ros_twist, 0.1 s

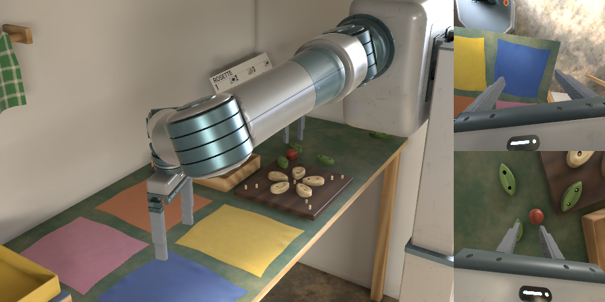R 529 -430 68, 0 0 -100, 51 86 0, 50. L 337 472 222, 0 0 -100, -27 96 0, 128. Base. Camera -329 1215 890, 52 -74 -43, -82 -57 -2

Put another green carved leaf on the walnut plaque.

right_twist: {linear: {x: 0.016, y: -0.084, z: -0.073}, angular: {x: 0.02, y: 0.01, z: 0.09}}
right_gripper: {position: 0.050}
left_twist: {linear: {x: 0.000, y: 0.000, z: 0.000}, angular: {x: 0.00, y: 0.00, z: 0.00}}
left_gripper: {position: 0.128}
cmd_vel: {linear: {x: 0.000, y: 0.000}, angular: {z: 0.00}}
